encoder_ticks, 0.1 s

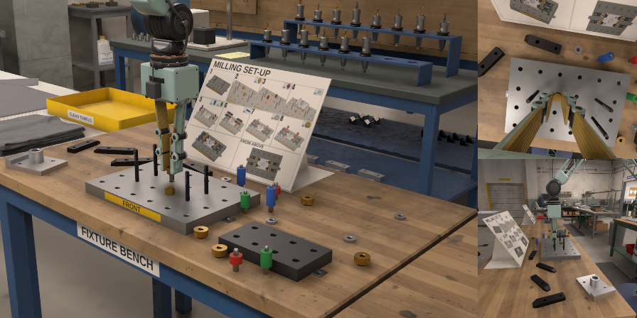R joints -4 47 93 0 40 4, 871 60 928, 0 0 -100, 0 -100 0, 22. Torso joints 159. Camera -124 -1056 1436, 70 63 -32, 67 -74 1
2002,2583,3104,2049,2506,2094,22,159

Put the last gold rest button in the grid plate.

2002,2592,3107,2049,2493,2094,0,159
